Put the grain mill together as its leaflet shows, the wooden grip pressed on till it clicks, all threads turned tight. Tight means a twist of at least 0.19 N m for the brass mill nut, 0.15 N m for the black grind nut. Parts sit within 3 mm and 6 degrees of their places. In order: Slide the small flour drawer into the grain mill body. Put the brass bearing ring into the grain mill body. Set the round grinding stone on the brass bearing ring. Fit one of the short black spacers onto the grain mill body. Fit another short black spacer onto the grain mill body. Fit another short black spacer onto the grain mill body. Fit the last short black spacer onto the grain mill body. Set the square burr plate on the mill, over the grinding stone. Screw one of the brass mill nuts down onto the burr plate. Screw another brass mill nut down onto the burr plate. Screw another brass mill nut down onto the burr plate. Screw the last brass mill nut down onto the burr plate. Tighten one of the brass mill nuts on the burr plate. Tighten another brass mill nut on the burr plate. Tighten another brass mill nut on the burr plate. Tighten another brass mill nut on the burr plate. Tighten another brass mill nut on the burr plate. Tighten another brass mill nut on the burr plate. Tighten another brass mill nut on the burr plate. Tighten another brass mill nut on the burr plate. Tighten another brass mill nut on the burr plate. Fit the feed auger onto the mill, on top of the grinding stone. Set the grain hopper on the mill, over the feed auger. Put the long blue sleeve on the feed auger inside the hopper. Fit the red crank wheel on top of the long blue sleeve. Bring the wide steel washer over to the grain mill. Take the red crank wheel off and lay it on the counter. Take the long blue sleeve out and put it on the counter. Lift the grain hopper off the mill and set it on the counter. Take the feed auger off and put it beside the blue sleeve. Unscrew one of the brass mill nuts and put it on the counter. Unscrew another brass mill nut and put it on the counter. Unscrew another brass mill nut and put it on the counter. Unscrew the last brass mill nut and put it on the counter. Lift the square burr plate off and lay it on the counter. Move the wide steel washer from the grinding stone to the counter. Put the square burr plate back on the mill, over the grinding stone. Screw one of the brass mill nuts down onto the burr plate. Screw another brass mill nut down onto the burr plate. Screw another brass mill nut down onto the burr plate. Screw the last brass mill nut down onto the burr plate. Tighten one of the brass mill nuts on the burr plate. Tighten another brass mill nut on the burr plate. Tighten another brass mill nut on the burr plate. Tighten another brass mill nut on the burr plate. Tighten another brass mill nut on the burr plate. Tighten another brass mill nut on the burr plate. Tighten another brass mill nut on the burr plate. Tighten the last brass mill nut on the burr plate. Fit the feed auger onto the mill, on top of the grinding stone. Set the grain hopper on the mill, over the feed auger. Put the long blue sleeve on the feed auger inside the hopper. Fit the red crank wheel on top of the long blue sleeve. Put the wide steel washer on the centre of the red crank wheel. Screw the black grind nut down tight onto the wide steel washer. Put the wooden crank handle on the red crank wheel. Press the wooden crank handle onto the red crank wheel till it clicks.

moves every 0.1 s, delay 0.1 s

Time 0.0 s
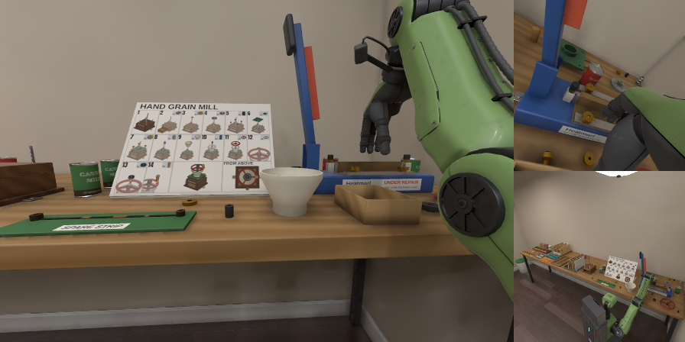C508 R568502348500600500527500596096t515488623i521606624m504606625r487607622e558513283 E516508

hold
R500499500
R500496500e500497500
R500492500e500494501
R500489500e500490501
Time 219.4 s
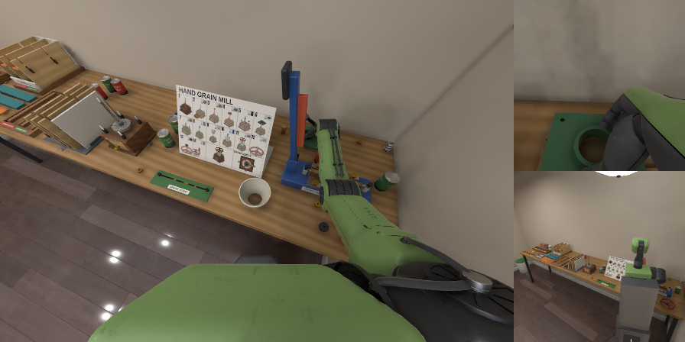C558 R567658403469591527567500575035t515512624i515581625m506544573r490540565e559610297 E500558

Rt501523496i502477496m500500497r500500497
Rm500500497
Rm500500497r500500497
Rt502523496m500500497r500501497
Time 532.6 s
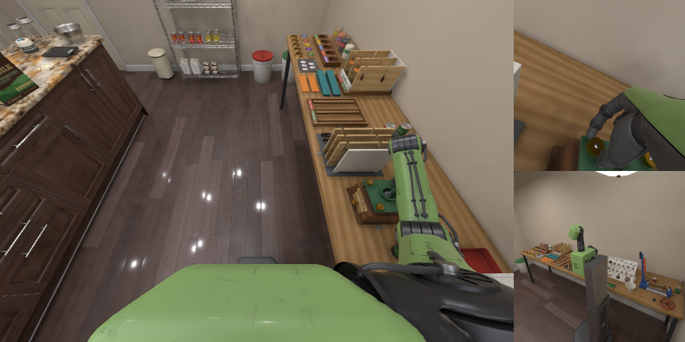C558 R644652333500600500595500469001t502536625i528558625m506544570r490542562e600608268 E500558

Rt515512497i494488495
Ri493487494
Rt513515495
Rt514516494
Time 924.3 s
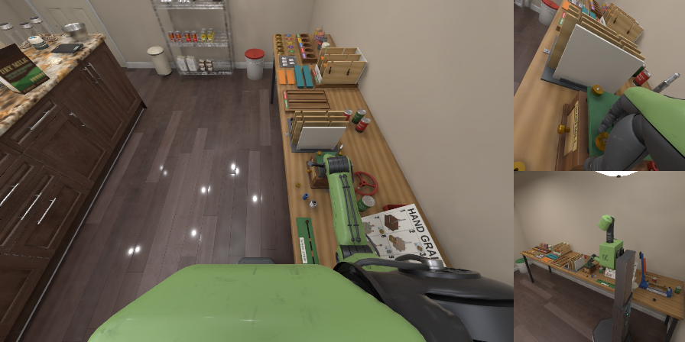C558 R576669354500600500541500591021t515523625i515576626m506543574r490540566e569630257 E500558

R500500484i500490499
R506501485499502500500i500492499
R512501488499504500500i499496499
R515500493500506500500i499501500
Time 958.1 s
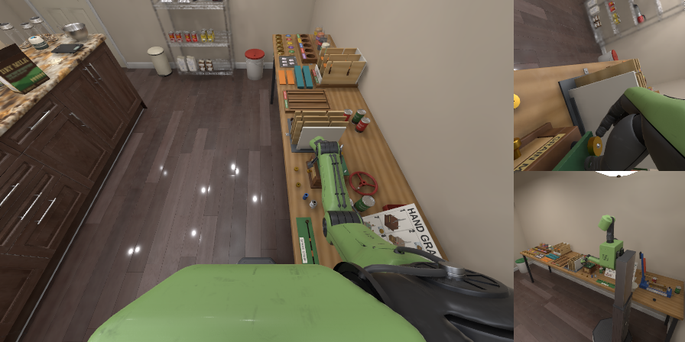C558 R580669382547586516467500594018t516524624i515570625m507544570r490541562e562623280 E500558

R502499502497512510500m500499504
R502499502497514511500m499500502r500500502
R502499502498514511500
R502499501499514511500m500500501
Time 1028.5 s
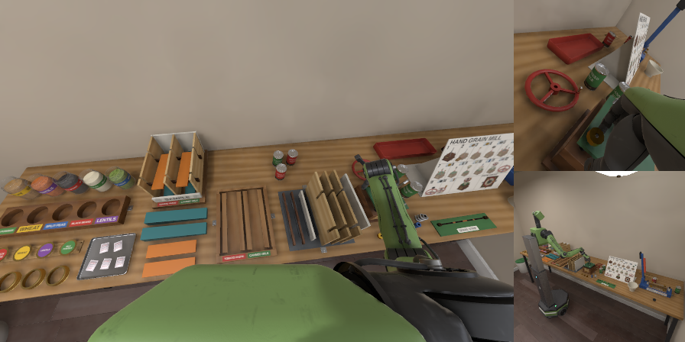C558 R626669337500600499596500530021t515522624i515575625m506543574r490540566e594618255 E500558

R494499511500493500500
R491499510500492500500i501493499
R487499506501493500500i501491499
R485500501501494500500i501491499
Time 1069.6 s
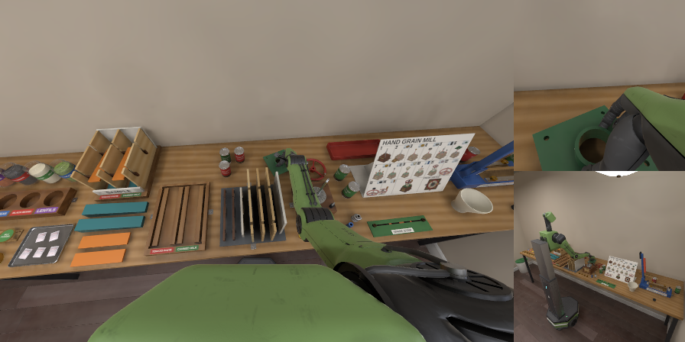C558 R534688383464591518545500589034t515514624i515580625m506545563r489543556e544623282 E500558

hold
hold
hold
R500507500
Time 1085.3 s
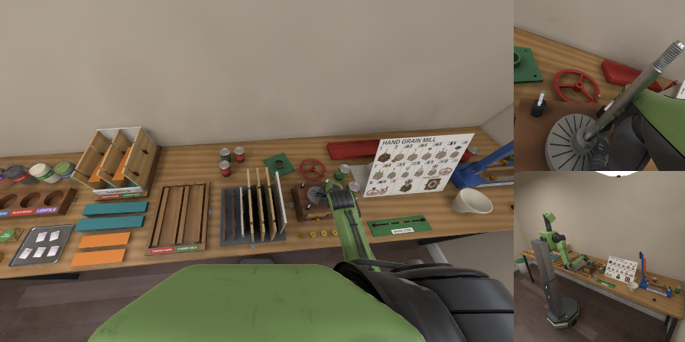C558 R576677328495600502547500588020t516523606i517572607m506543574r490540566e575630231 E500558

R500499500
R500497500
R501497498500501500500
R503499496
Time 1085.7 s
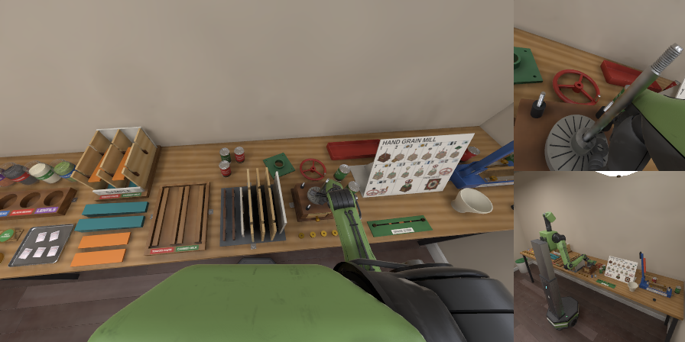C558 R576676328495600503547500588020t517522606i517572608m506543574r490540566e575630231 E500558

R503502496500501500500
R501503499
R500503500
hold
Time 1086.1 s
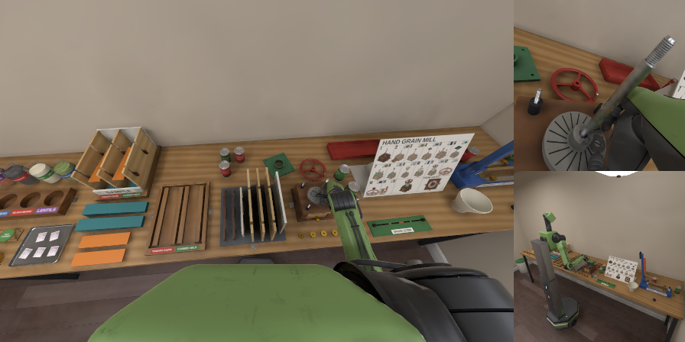C558 R577677327495600503548500588020t517522606i517572608m506543574r490540566e576630230 E500558

R500502500
R500502500t500501500
hold
hold
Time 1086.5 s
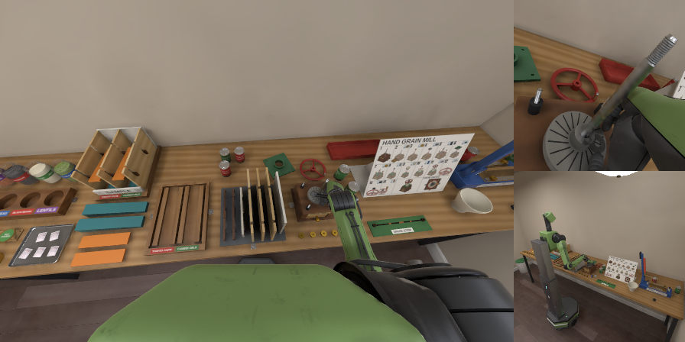C558 R577677327495600503548500588020t517522606i517572608m506543574r490540566e576630230 E500558

Rt501508500i501492500
Rt500503501i500498500
Rt500503500i500497499m500500498r500500498
Rt500502499i500498499m500500497r500500497
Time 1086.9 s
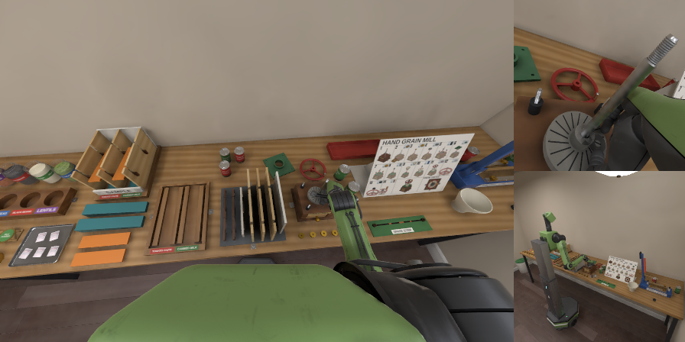C558 R577677327495600503548500588014t517526606i517568607m506543573r490540565e576630230 E500558

Rm500500497
Rm500500497r500500497
Rt500502500i500498500m500500497r500500497
Rt500503500i500497500m500500497
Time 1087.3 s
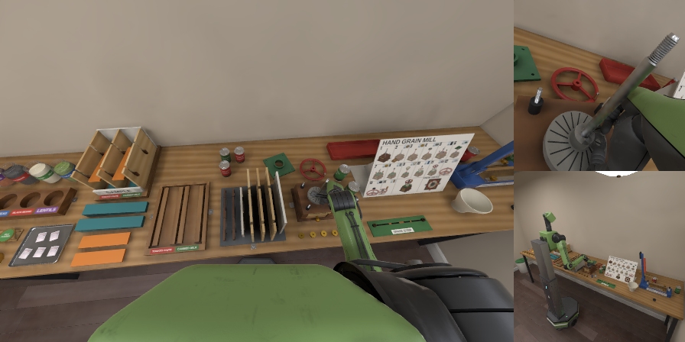C558 R577677327495600503548500588011t517528605i518565606m506543569r490540561e576630230 E500558

Rm500500497r500501497
Rt500503500i500498500m500500497
Ri500498500
Rm500501498r500501499
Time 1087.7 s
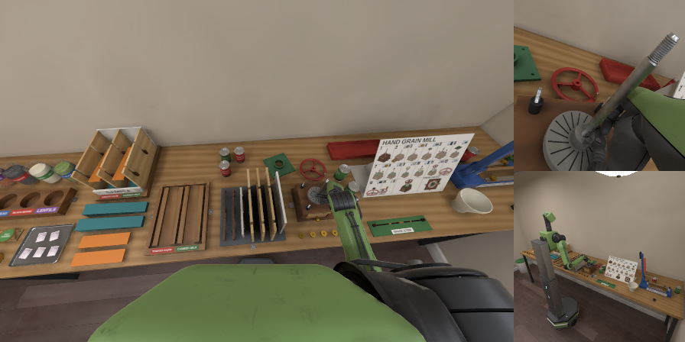C558 R577677327495600503548500588008t517530605i518564607m506543566r490541558e576630230 E500558

Rt501503500i501497500
hold
Ri501496499
hold
R501501500
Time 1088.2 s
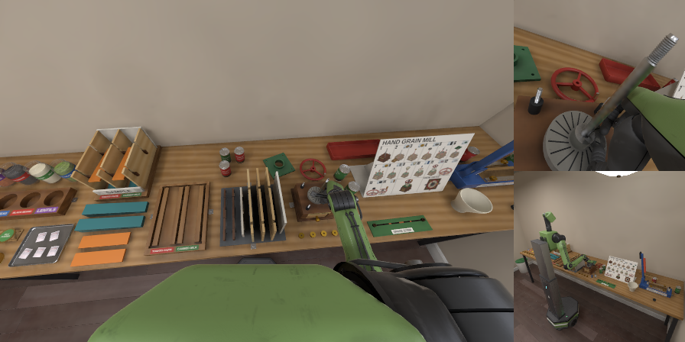C558 R577677327495600503548500588008t517531606i518563607m506544565r490542558e576630230 E500558

R501500500
R502499500
R502498500
R502498499
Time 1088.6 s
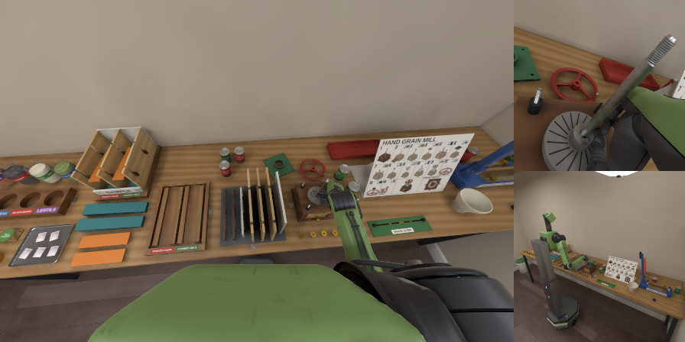C558 R577677327495600503548500588008t518530606i518563607m506544565r490542558e576630230 E500558

R501496499500500499500t500505498
R500494500
R500494501
hold
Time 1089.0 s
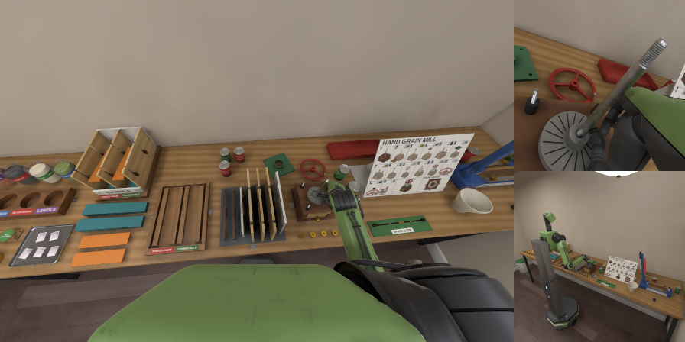C558 R578675327496600502548500588008t517531606i518563608m506544565r490542558e577629230 E500558

R500499500
hold
hold
hold
R500498500
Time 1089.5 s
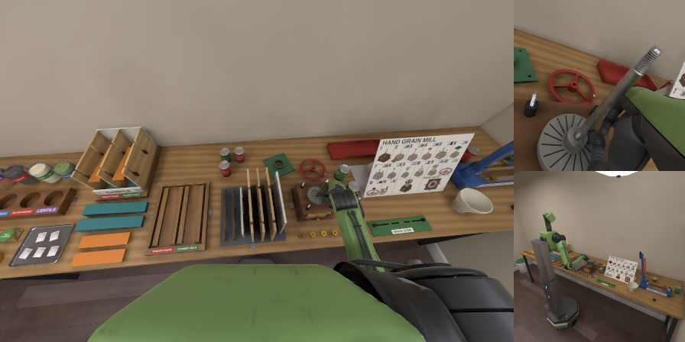C558 R578674327497600503548499588008t517531606i518563608m506544565r490542558e577629230 E500558

R501496500
hold
R500499499500500500500
hold
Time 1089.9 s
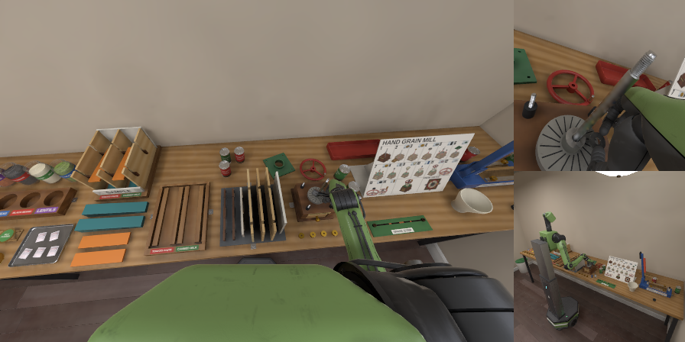C558 R578673327497600503548499587008t517531606i518563608m506544565r490542558e578629230 E500558

R500499500
hold
hold
R501497500500502501500
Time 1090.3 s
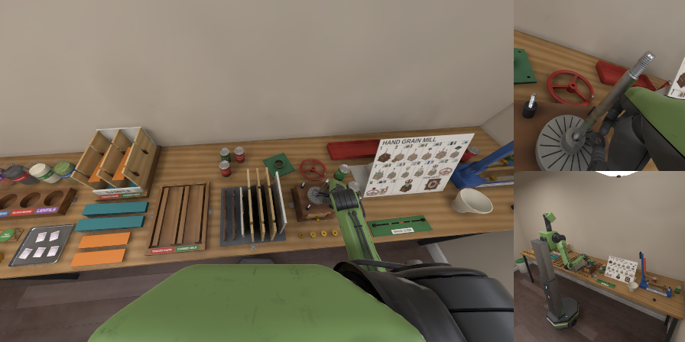C558 R578673327497600503548499587008t517531606i518563608m506544565r490542558e578629230 E500558

R503493499500504501500
R504490499500505501500
R505488499500506501500
R505486499500506501500
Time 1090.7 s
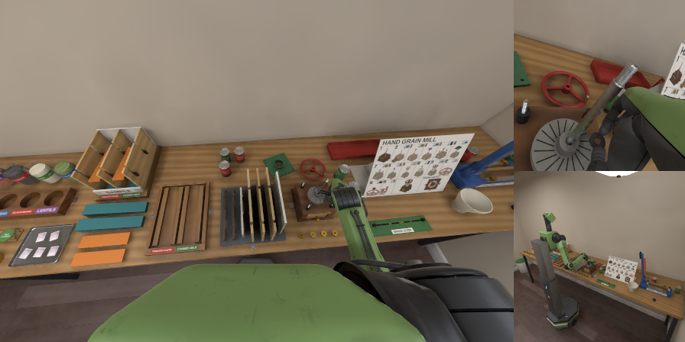C558 R579670326496600503553500584008t517531606i518563608m506544565r490542558e579629230 E500558

R505486499500505500500
R503492499
hold
R500500500
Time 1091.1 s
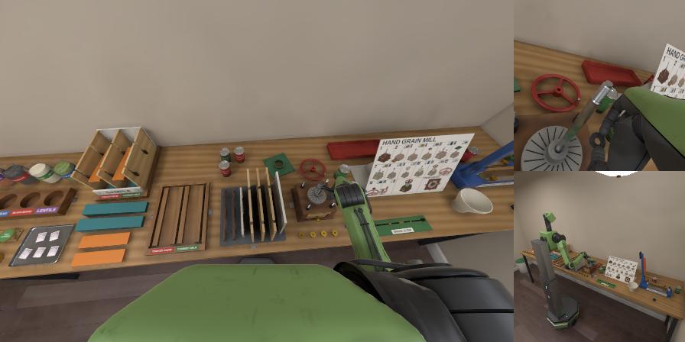C558 R581666326496600503558500581008t517531606i518563608m506544565r490542558e582628231 E500558

hold
R500497500500501500500
R500485500500503500500
R501473501500506500500
R509473504500511500500
R519483507499515501500
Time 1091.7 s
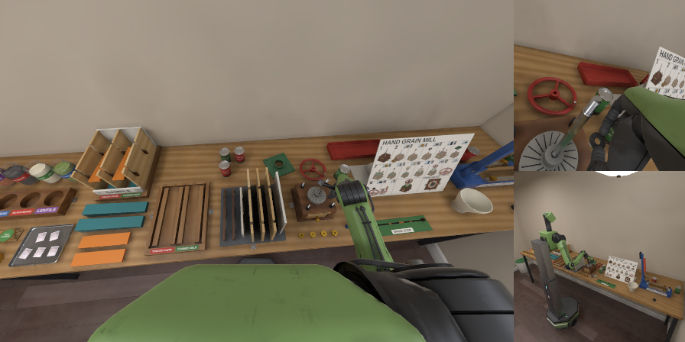C558 R581660326496600504562500579008t517531606i518563608m506544565r490542558e583627233 E500558

R531503510498518501500
R539520511498518501500
R545528508499518501500
R547527505499519500500
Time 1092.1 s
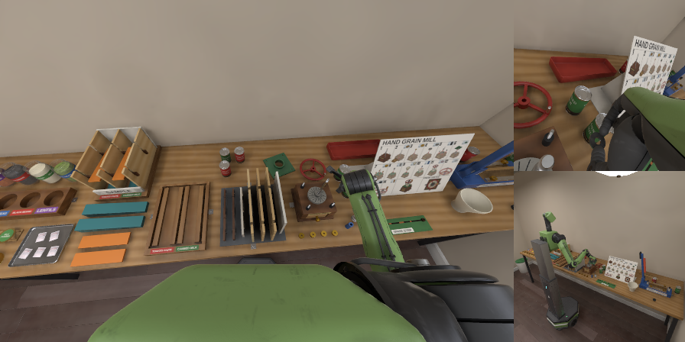C558 R595661330495600503581503559008t517531606i518563608m506544565r490542558e589624242 E500558

R548525502499519500500
R548524499500518499500
R549522496501518499500
R549521493501518498500
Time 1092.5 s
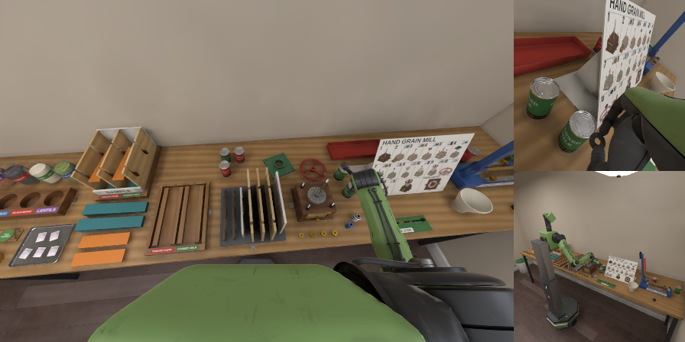C558 R614673331496600503594503535008t517531606i518563608m506544565r490542558e593621246 E500558

R547523490501514498500
R542528489501508498500
R527531492501497499500
R512530496501488499500
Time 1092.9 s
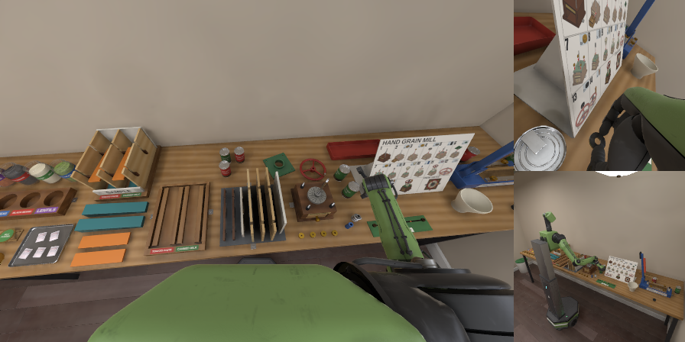C558 R631682329498600505598501519008t517531606i518563608m506544565r490542558e595619249 E500558

R502527498501486499500
R500521499500489499500
R499512499500494500500
hold
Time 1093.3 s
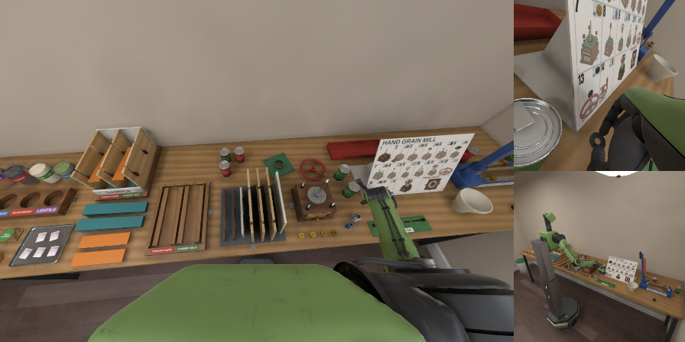C558 R634695328498600505593500536008t517531606i518563608m506544565r490542558e593620249 E500558

hold
hold
R500505498500498500500
R499511497500496500500
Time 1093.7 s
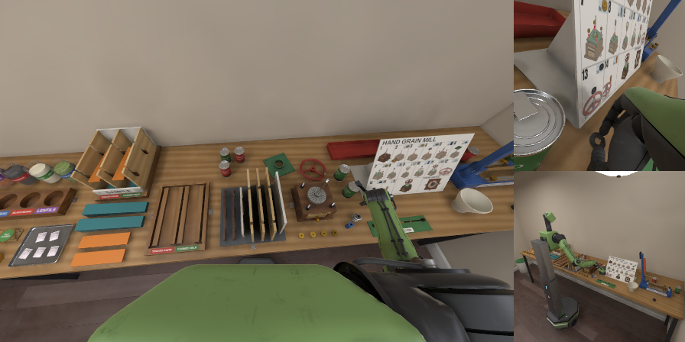C558 R634696327498600505593500537008t517531606i518563608m506544565r490542558e593621248 E500558

R499514496500495500500
R499513496500495500500
R500512496500495500500
R499510496500495500500t502505498
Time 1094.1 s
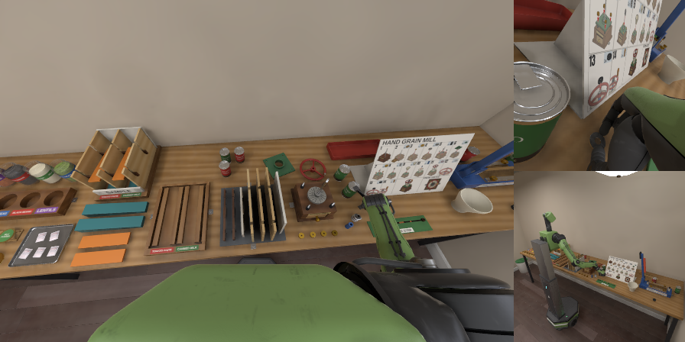C558 R634701326497600505590500543008t517531606i518563608m506544565r490542558e592621248 E500558

R499506498
R500502499
R500500500500500500500
hold
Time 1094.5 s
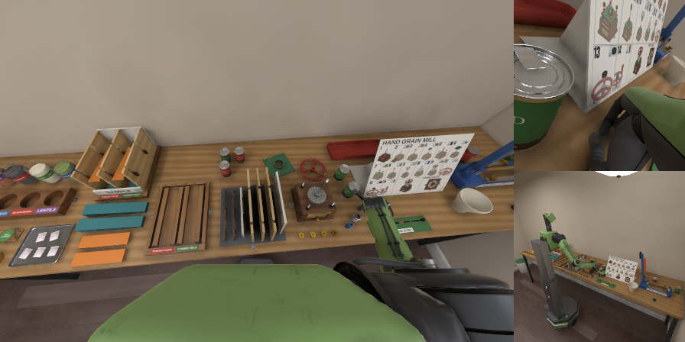C558 R634703325498600505589500546008t518531606i518563608m506544565r490542558e592622248 E500558

Rt500503498i500497499
Rt500501500i500499500
Rt500499500i500501500
Rt500498500i500502500
Rt500496500i500504500
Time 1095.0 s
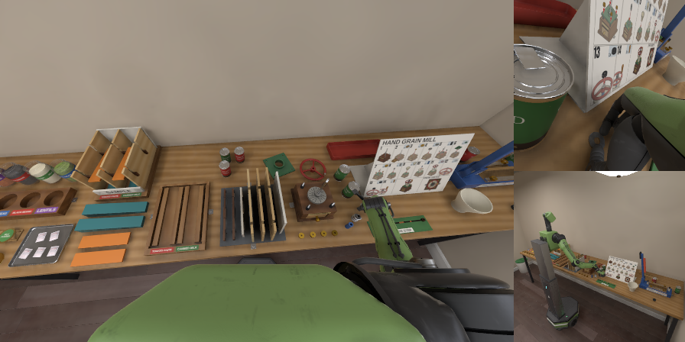C558 R634703325498600505589500546008t518530606i518563608m506544565r490542558e592622248 E500558

Rt500495500i500505500
Rt499494500i499508500m500499504r500499504
Rm500500506r500499505
Rt499497500m500499507r500499506
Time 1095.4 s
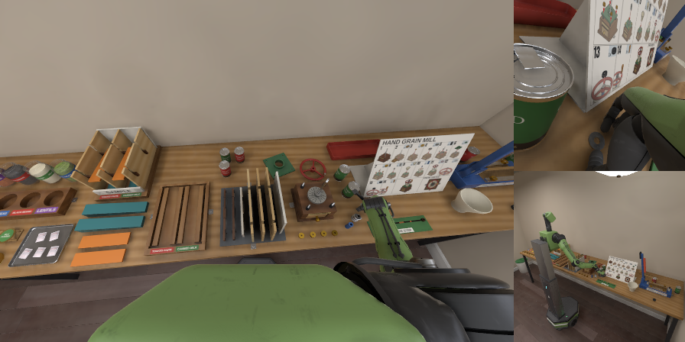C558 R634703325498600505589500546019t518523606i517571607m506543568r490541561e592622248 E500558

Rt499499500i499501500m500500505r500499504
Rm500500504r500499503
Rr500500502
R500499500i499500501
R500498500500501500500
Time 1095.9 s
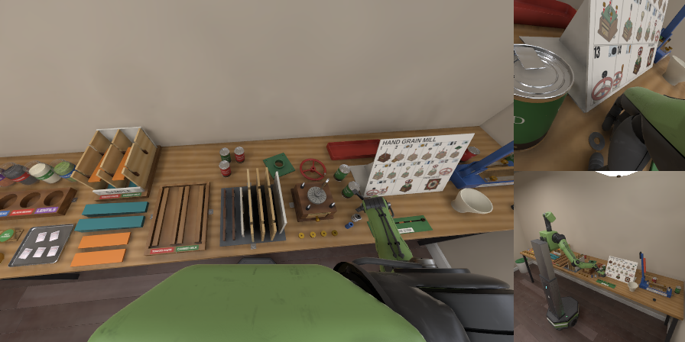C558 R634703325498600505589500546020t517523606i517572607m506543574r490540565e592622248 E500558

R500495500500502500500i500499500
R500490500500504500500
R500484500500506500500
R500479500500508500500
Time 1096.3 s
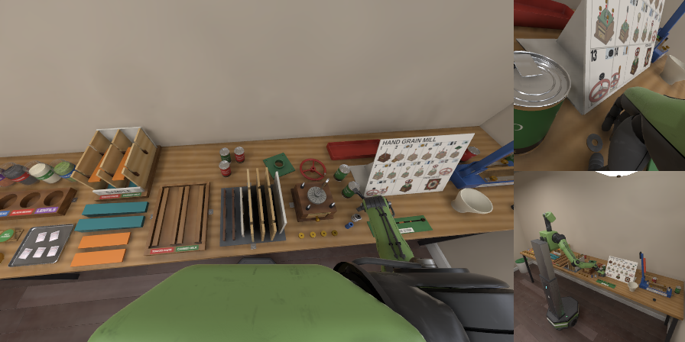C558 R634700325498600505591500542020t517522606i517572608m506543574r490540566e593621247 E500558

R500478500500509500500
R499486500500507500500
hold
hold
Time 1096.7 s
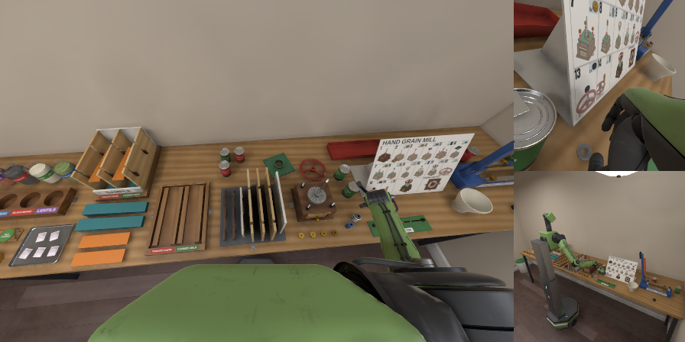C558 R634693325498600505595500532020t517522606i517572608m506543574r490540566e595620246 E500558

hold
hold
Rt500498504i499503506
Rt501489513i498514514
Rt500477517i498526516
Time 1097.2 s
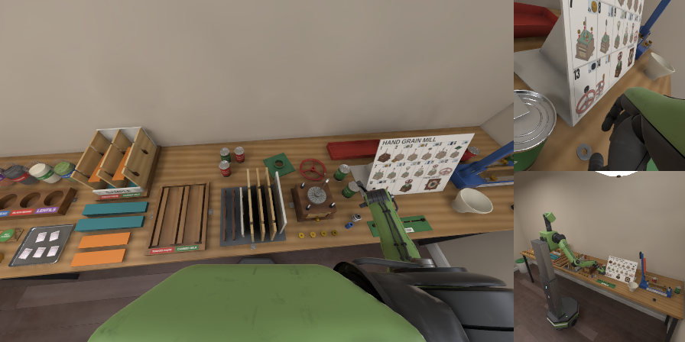C558 R634693325498600505595500532021t517522607i516572609m506543574r490540566e594620246 E500558

Rt500470512i500528509
Rt500478504
Rt498489500i501507499
Rt498496499
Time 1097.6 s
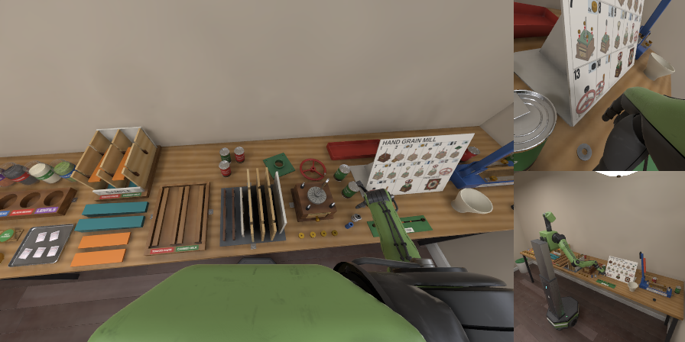C558 R634693325498600505595500532066t517492624i515604624m506543574r490540566e594620246 E500558

hold
R500498500500501500500t500506501i500496501
R500489500500506500500t500513501i500489502
R500478500500512500500i500488501
R499471501500516500500t500504500i500494500
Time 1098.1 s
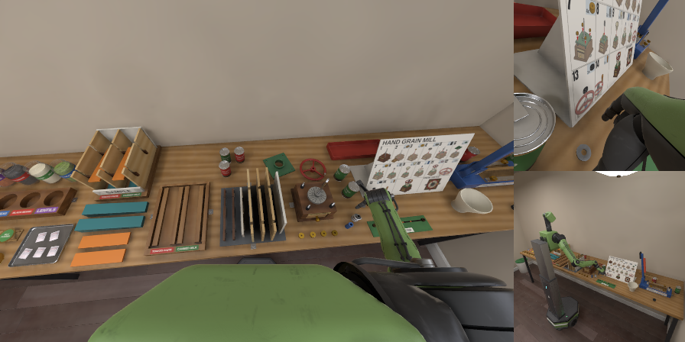C558 R634690325498600505596500527057t515498625i515597626m506543574r490540566e595619246 E500558

R495470503500516500500t500502500i500496500
R483473511500507501500t500508501i500494501m500500499r500500499
R470477520499496502500t500502500i500498500m500500501r499500500
R462482523499487503500t500506500i500494500m500500499r500500499
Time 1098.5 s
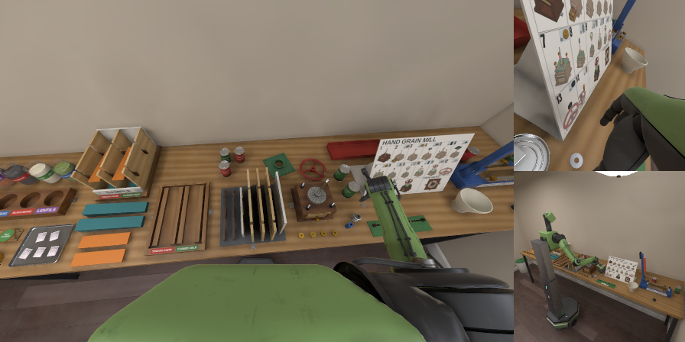C558 R631679327499600506599501511050t515503625i515591626m506544574r490540566e596619248 E500558

R461486523500483502500t500497499i500502499m500500501r500500501
R462487522501481502500
R463486521501481501500
R463485520501481500500
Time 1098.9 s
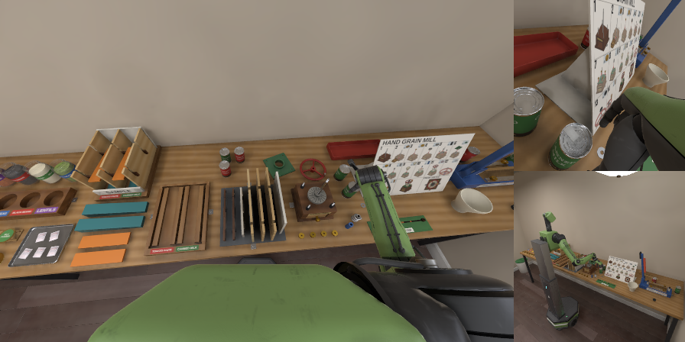C558 R615672336494600505594504533048t516504624i515590625m506543574r490540566e591622250 E500558

R462483520502481500500
R461480521503482500500
R460478523504483501500
R459478526504487502500
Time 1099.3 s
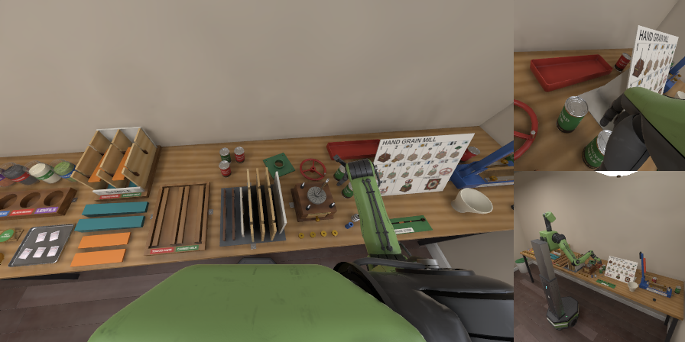C558 R600665344493600506582503557050t515502624i515591625m506543575r490540566e585625253 E500558

R459478530504490504500
R459477532504493506500
R460476532503494506500
R460474530504494506500
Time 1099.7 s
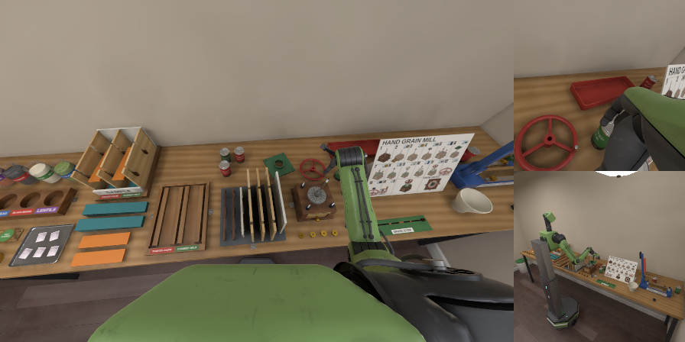C558 R583655356487599510572503570050t515502624i515591625m506543575r490540566e575627262 E500558

R460472528504493506500
R461470526504493505500
R461469525504493505500
R461467524504492505500
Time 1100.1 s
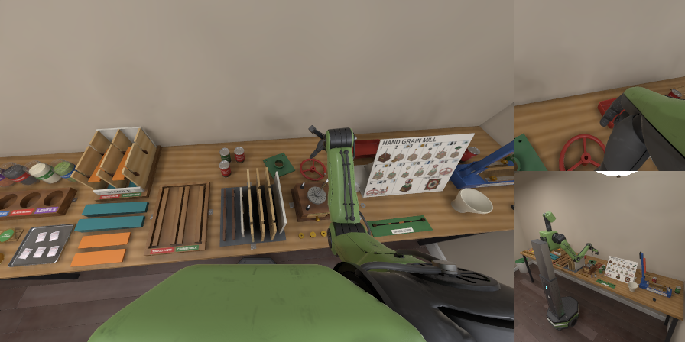C558 R566643368477597513564505576050t515502624i515591625m506543575r490540566e564625274 E500558

R461466522504492504500
R461464520505492504500
R461465518505492504500
R460469517505491503500
